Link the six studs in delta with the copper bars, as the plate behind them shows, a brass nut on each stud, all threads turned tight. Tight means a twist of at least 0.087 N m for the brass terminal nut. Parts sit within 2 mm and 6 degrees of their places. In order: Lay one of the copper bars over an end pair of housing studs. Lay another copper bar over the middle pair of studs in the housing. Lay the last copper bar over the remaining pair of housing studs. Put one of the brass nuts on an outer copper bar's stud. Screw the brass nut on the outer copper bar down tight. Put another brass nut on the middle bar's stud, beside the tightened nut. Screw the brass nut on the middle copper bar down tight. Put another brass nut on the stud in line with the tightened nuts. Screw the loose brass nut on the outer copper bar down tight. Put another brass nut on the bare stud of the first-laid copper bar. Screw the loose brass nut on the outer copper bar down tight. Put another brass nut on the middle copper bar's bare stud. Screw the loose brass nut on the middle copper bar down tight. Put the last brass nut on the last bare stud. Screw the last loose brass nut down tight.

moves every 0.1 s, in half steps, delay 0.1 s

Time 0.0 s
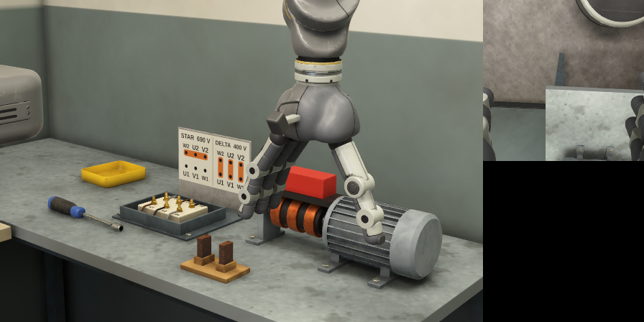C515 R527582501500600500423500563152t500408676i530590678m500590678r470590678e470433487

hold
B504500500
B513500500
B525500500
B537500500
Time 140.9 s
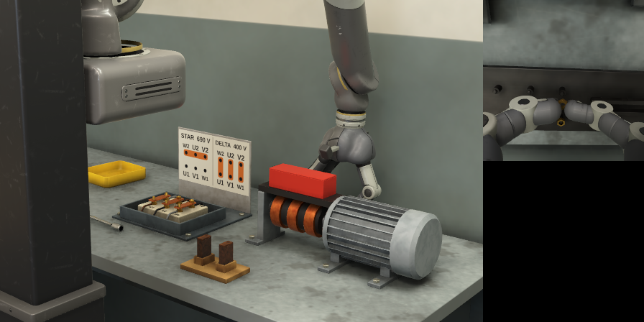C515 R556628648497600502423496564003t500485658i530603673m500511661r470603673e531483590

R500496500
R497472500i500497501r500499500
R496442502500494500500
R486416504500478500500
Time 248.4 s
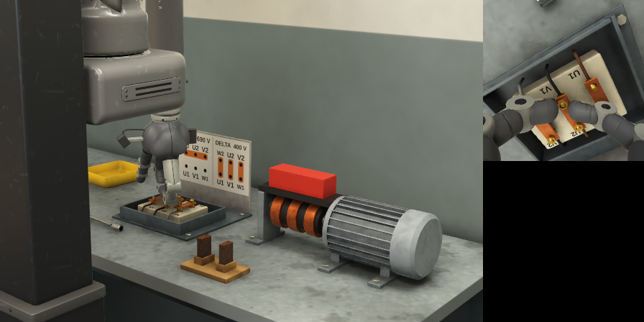C515 R463627655499600503459497591009t500482658i530624657m500515660r470624657e465463625

R501500499500392500500
R500500500500396500500t500505500m500496500
R500500500500424500500m500495500
R500500500500462500500t500505500m500495500
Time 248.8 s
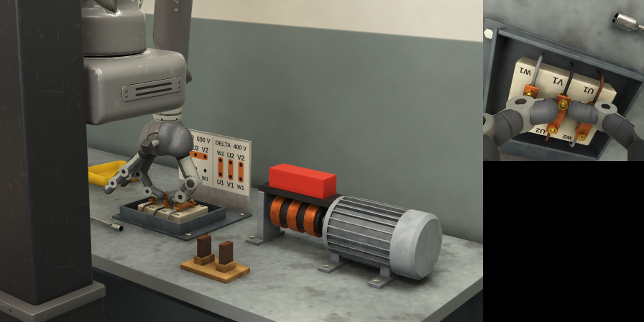C515 R463627655497600501405497531008t500483658i530624657m500514660r470624657e475465624

R500500500500526500500t500500499m500495500
R500500500500584500500t500501498i500499501m500497498r500499501
R500500500500608500500t500503497i500496503m500494496r500494505
R501500501500612500500t500506496i500492506m500492494r500493506
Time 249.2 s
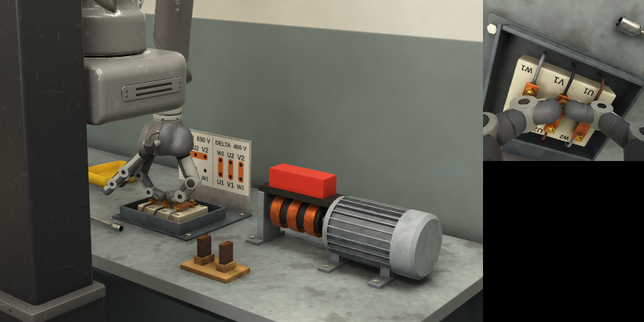C515 R463627655497600502410497544003t500485658i530624657m500511661r470624657e473464624

R503500500500610500500i500493506m500492495r500492506
R501498499500608500500t500506497i500492506m500491495r500492506
R501498499500608500500i500492506r500492506
R501500499500608500500i500492506r500492505
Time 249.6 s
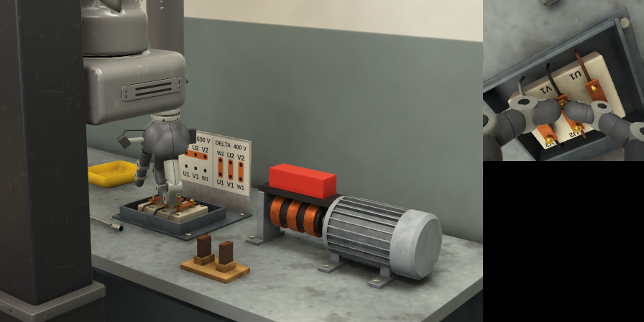C515 R463628655499600503475497597003t500486658i530616664m500511661r470615664e464463626

R501500499500608500500i500492505r500492505
R501500499500608500500i500493504r500492505
R501500499500608500500i500496502r500492505
R501500499500610500500i500495503r500492504
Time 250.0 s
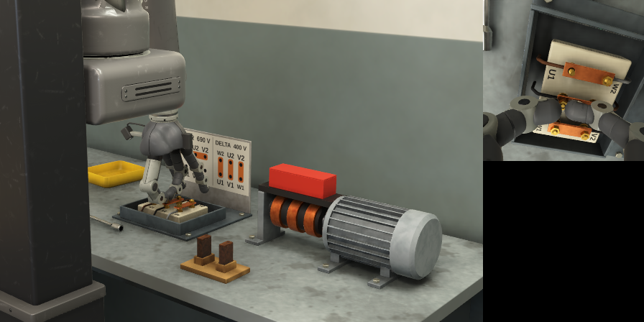C515 R463628655502600502565497576003t500486658i530605672m500511661r470604672e453464627

R501500499500610500500i500494503r500494503
R501500499500608500500r500495502
R501500499500608500500
R501500499500608500500i500497501m500491494r500497501
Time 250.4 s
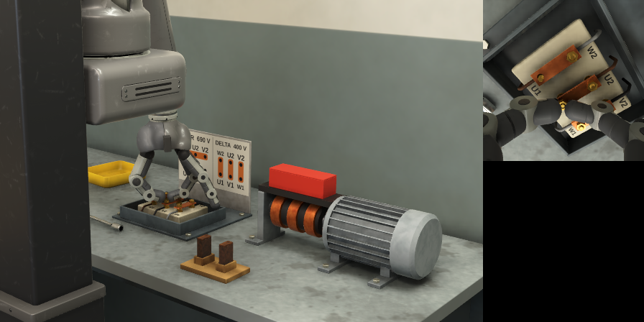C515 R463628655503600500599497511002t500486658i530599675m500511661r470597675e446465627

R501500499500608500500
R500500497500608500500i500497501
R500500497500608500500
R499500499500602500500t500504498m500493496
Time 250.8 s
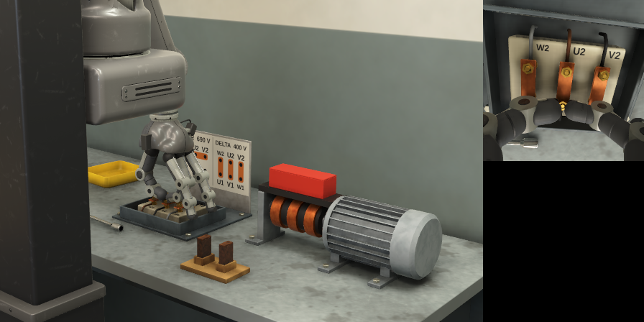C515 R463628655502600498574498433002t500486658i530596676m500511661r470595676e434468628

R500500500499576499500t500501499i500501500m500498498
R500500500499546499500t500499500m500501500
R500500500500520500500t500498500m500502500
R500498500500504500500t500497500m500503500
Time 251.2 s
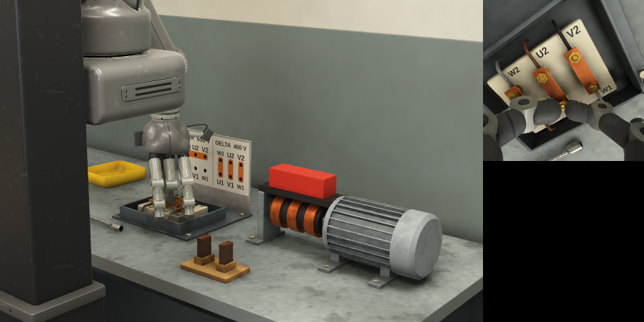C515 R463628655500600497523497403003t500485658i530596676m500512660r470595676e425472627

Rt500498500i500509495m500503500r500510495
R499500499i500517490r500517491
R499500499501492499500i500521486r500517490
R501500499500452500500i500516489r500516489
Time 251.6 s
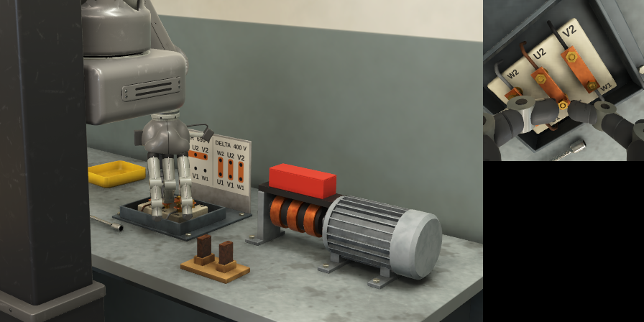C515 R463628655500600497521497402008t500483658i530604672m500515660r470603672e425472627

R501500499500410500500i500512491r500513491
R501500501500394500500i500507494r500509493
R501500501500390500500i500504496r500506495
R500500500500390500500
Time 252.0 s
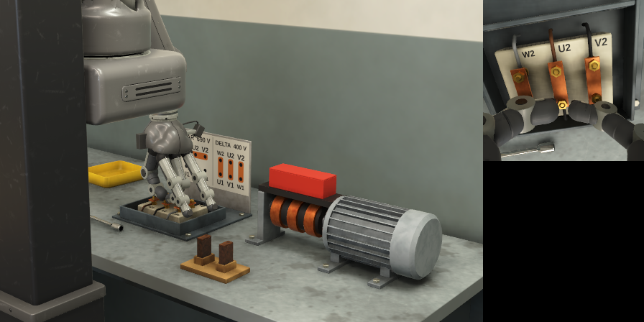C515 R463628655502600498571497429009t500483658i530622659m500515661r470622659e432469627

R500498500500392500500i500502499r500503497
R500498500500392500500
R500500500500392500500
R500500500499392501500r500503497
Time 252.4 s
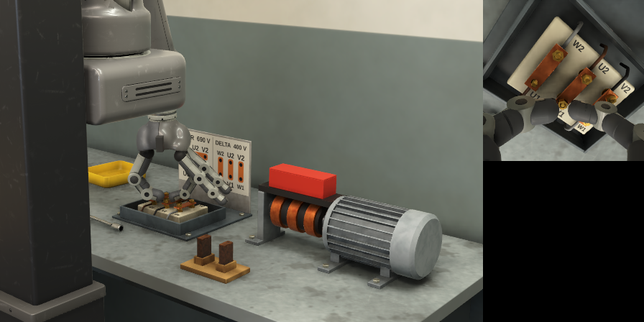C515 R463628655503600500600496507009t500483658i530626656m500515661r470620661e444465627

R500500500499392501500r500503497
R501500499500392500500r500503497
R501500499500392500500r500507494
R500500500500392500500
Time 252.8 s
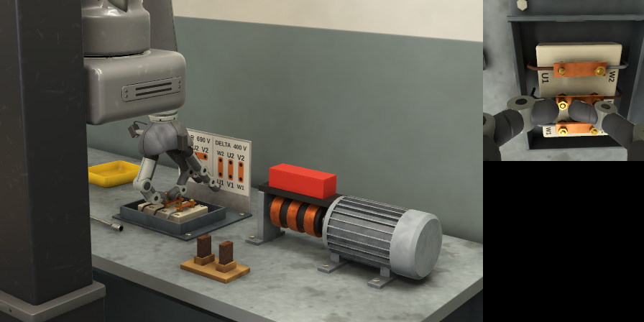C515 R463628655502600503560497580009t500483658i530625657m500515661r470618663e454464627

R500500500500392500500r500507493
R500500500500392500500r500503497
R500500500500392500500
R501500499500392500500
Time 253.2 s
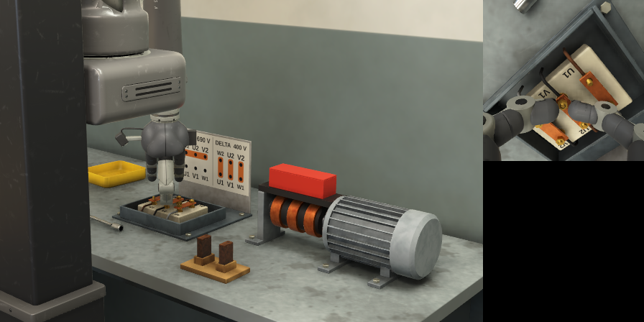C515 R463628655500600503479497598009t500483658i530625657m500515661r470622659e463463626

R501500499499392499500r500504496
R501500499499392499500
R500500500500398500500t500504500m500495500r500503497
R500500500500424500500t500505500
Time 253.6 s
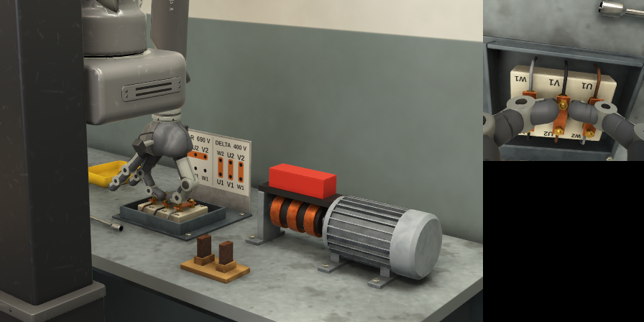C515 R463628655498600501412497548009t500483658i530625657m500515661r470622659e472464625

R500500500500462500500t500505500m500494500
R500500500500526500500t500501500m500499499r500503497
R500500500500584500500t500501498i500499501m500496497r500503498
R499500501500608500500t500503497i500496504m500493495r500499500
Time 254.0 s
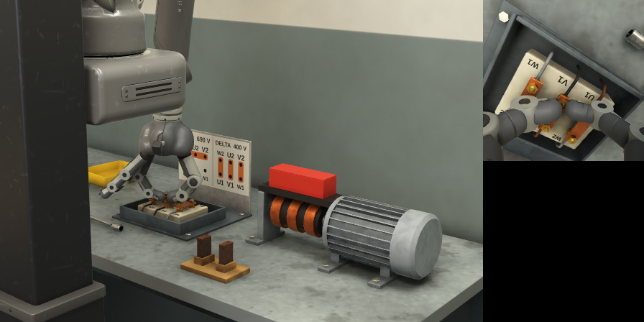C515 R463628655497600501403497524003t500486659i530625657m500512661r470621660e475465624

R500500500500612500500t500505496i500491507m500490494r500495504
R501500501501610501500i500491507m500491495r500492506
R501500501500610500500i500492506r500492506
R503498500500610500500i500492506r500492506
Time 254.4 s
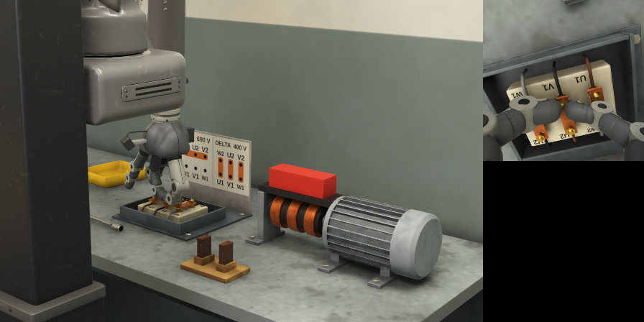C515 R463628655499600503454497589003t500485658i530617663m500511660r470617663e466464625

R501498499500608500500i500492505r500492505
R501500499500608500500i500492505r500492505
R501500499500608500500i500492505r500492505
R501500499500608500500i500492505r500492505
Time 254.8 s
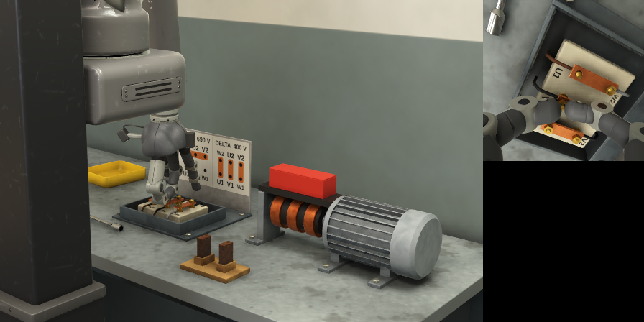C515 R463628655501600503537497593003t500486658i530607670m500511660r470607670e458464627

R501500499500608500500i500493504r500492504
R501500499500608500500
R500498497500608500500
R500500497500608500500r500497501
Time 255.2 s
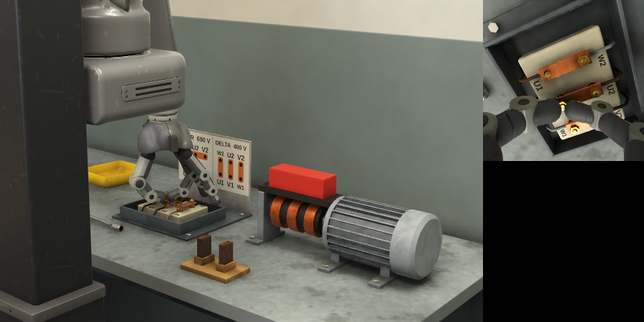C515 R463628655503600501594497533003t500485658i530599675m500511660r470598675e449464627

R500500497500608500500
R500500497500608500500
R500500497500610500500
R499500499500608500500
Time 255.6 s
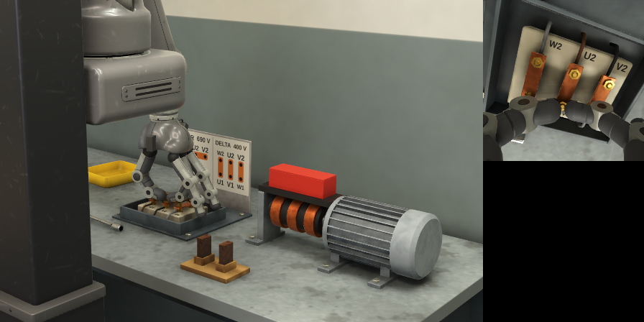C515 R463628655502600499587498450003t500485658i530599675m500511660r470595676e438467628

R499500499499602499500t500504498i500499500m500493497
R499498499499576499500t500501499m500498499
R499498499501546499500t500499500i500501500m500501500
R500500500501522499500t500498500i500501500m500502500
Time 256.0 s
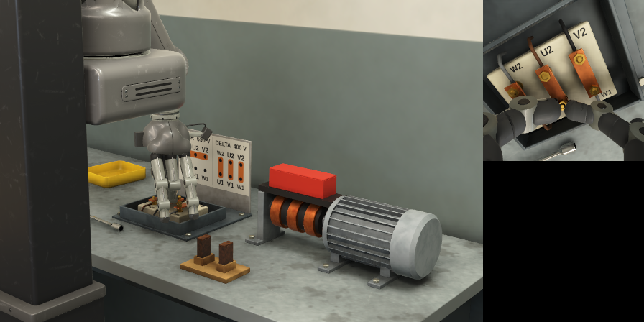C515 R463628655501600497530497405003t500485658i530597675m500511661r470595676e426472627

Rt500497500m500503500
Rt500498500i500506497m500503500r500507497
Ri500514491r500518490
R500500500500490500500i500518488r500520488
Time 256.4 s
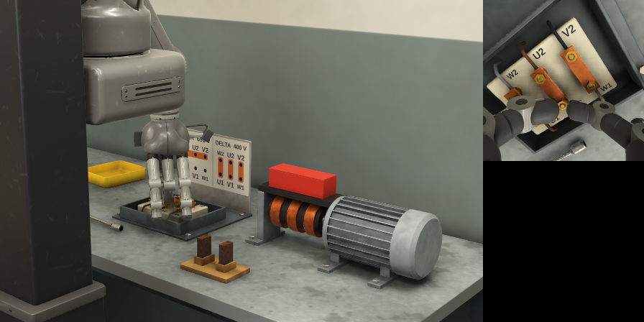C515 R463628655501600497520497402008t500483658i530600674m500514661r470596675e425472627

R500500500500452500500i500516488r500517488
R500500500500410500500i500512491r500513490
R503498500500394500500i500508494r500509493
R503498500499392501500
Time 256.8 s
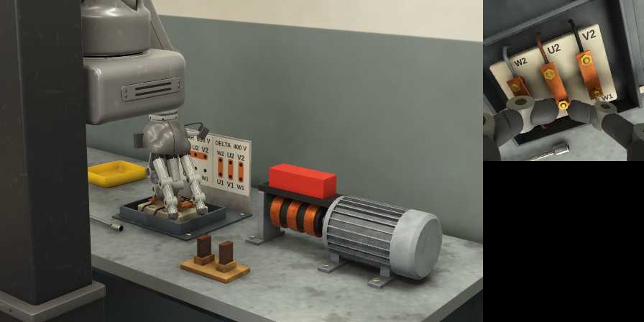C515 R463628655502600498563497422009t500483658i530622660m500515661r470620660e433469627

R501500499499390501500r500503498
R500500500500390500500i500502498
R500500500500390500500
R500500500500392500500
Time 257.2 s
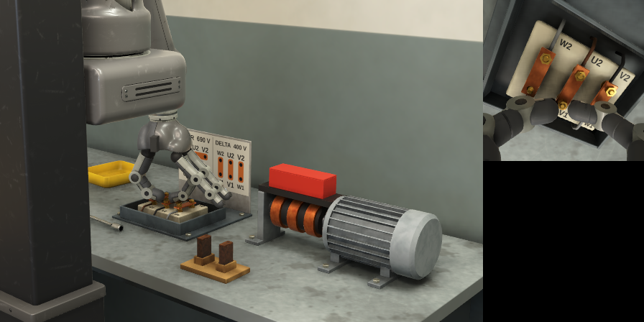C515 R463628655503600500599497486009t500483658i530623659m500515661r470625657e442466627

R500498500500392500500
R500498500500392500500
R500500500500392500500
R500500500499392501500
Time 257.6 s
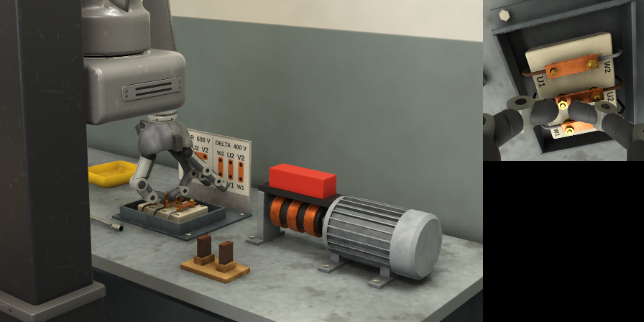C515 R463628655503600502575496566009t500483658i530623659m500515661r470625657e452464627

R501500499499390501500
R501500499500392500500
R499500499500392500500
R499500499500392500500
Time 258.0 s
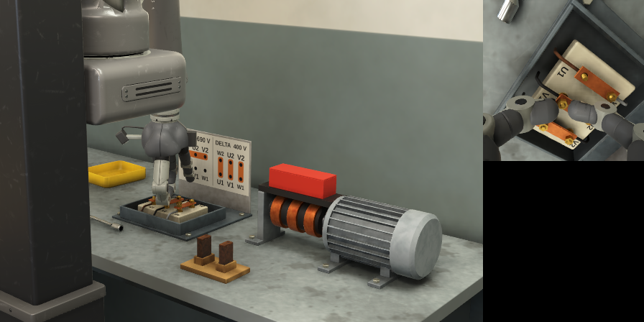C515 R463628655500600503489497599009t500483658i530623659m500515661r470625657e463464626

R501500499500392500500
R501500499500392500500
R500500500500392500500
R500500500500396500500t500504500i500502498m500495500
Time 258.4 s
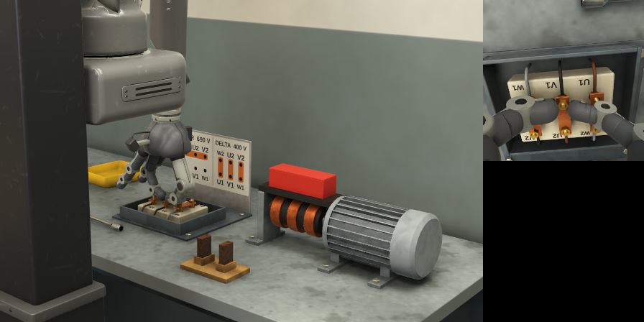C515 R463628655498600502424497565009t500483658i530623659m500515661r470625657e470464625

R501500501500422500500t500505500m500494500
R501500501500462500500t500505500
R500500500500524500500t500501500m500499499
R500500500500580500500t500501498i500502498m500495497r500499501
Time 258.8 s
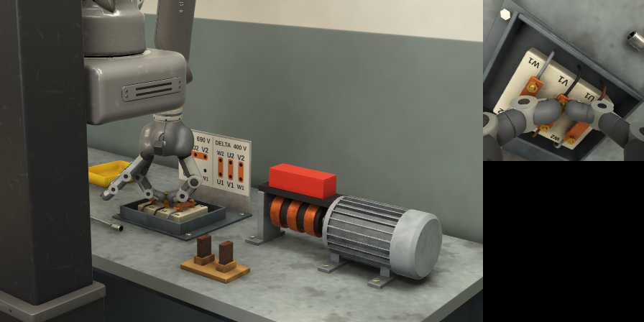C515 R463628655497600501401497516003t500486659i530622660m500512661r470625657e476465624

R500500500500604500500t500503497i500499501m500492495r500496504
R500500500500606500500t500505496i500495504m500490494r500491507
R501500499500604500500i500492506r500491507
R501498499500604500500i500491507r500492506
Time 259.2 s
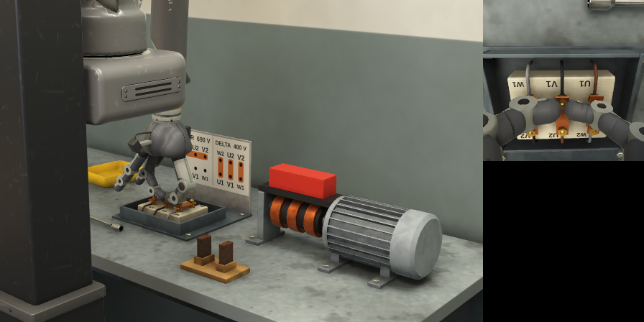C515 R463628655498600503441497581003t500485658i530618663m500511661r470618663e467464625

R501498499500604500500i500492506r500492506
R501498499500604500500i500492505r500492505
R501498499500604500500i500497502r500492505
R501498499500604500500i500498501r500492505
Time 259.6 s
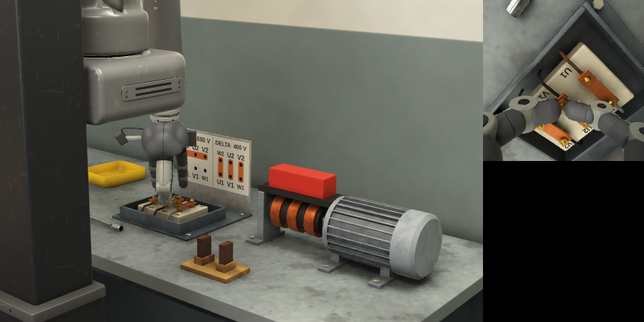C515 R463628655500600503508497600002t500485658i530609670m500511661r470610669e461464626

R501498499500604500500i500496502r500492505
R501498499500604500500
R501498499500604500500i500496502
R501498499500604500500i500495502
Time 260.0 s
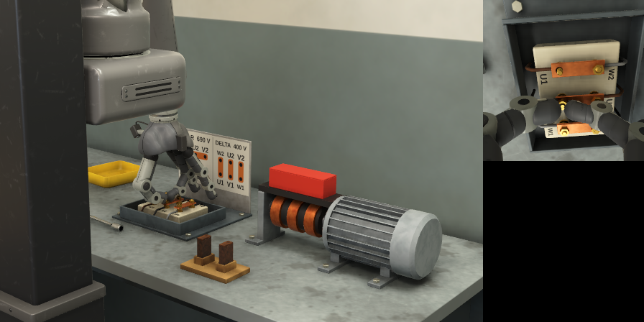C515 R463628655502600502578497562002t500485658i530604672m500511661r470601674e452464627

R500498497500604500500
R500498497500602500500i500495502
R499498499500602500500i500495502
R499498499500604500500e436516499
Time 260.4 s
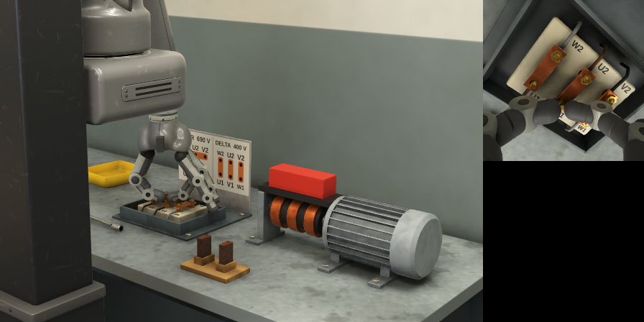C515 R463628655503600499599497485002t500485658i530598674m500511661r470599675e443466628

R499498499501604499500
R499498499501598499500t500505497m500493496
R500498500500574500500t500501499i500501500m500497499
R500498500500544500500t500499500m500501500
